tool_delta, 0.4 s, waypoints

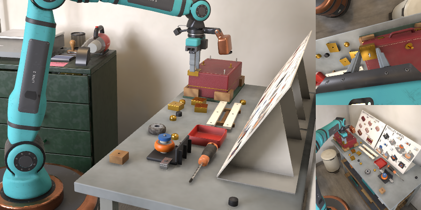R 151 407 1622, 0 100 0, 38 0 93, 44. Camera 1329, 0 33 94, 100 -1 0

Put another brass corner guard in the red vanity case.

R501499493500500503513
